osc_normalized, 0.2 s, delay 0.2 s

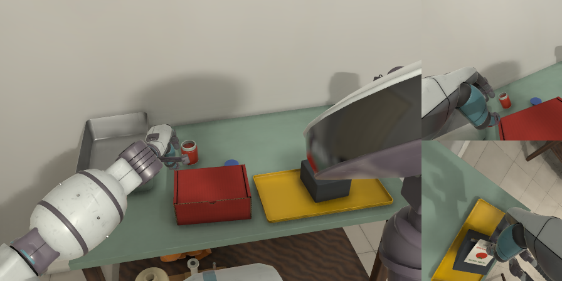R 778 -293 113, -8 84 -54, -20 -54 -82, 0, tips 22 48 152, 26 64 154, 9 56 78. L 816 239 181, 41 -23 -88, -91 1 -42, 40, tips 21 -28 153, 30 -88 154, 6 -88 155. Base. Camera -79 212 883, 80 -7 -60, -14 -99 -7

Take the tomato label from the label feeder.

[0.000, 0.113, 0.164, -0.015, -0.002, -0.003, 1.00, 0.000, 0.000, 0.000, 0.000, 0.000, 0.000, 0.000, 0.000, 0.000, 0.000, 0.000, 0.000, 0.000, 0.000, 0.000, 0.33, 0.000, 0.000, 0.000, 0.000, 0.000, 0.000, 0.000, 0.000, 0.000, 0.000, 0.000, 0.000]
